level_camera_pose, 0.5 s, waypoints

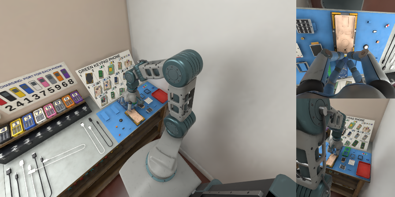R -125 604 447, -19 98 -6, -98 -19 2, 18, tips 0 -19 157, 19 0 157, 0 18 158, -18 0 157. Base. Camera 665, 0 76 65, 100 0 0
R469651362481598494402481502018t500500500i500500500m500500500r500500500 B500500500

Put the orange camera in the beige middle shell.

R463650354485599501402485512000t500510495i484500493m500484493r515500493
